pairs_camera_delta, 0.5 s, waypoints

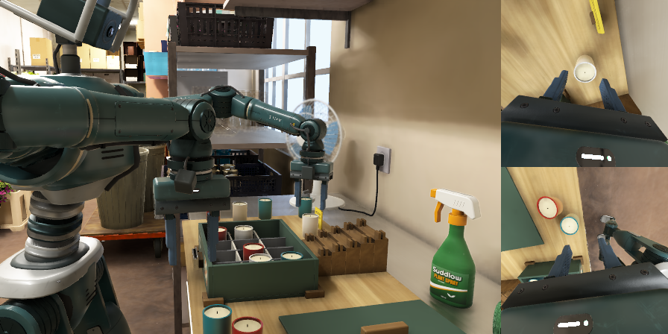R -90 136 662, -1 99 16, -96 4 -27, 50. L 169 104 1199, -1 99 16, 91 8 -41, 60. Base. Camera 407, 1 -99 -16

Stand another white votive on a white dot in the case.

R: position x=+0 y=+0 z=+0 rotation rx=+0.0 ry=+0.0 rz=+0.0 | L: position x=+2 y=+37 z=+7 rotation rx=+0.2 ry=+0.1 rz=-0.2 grip=+1 | base forward=+0 left=+0 turn_left=+0.0
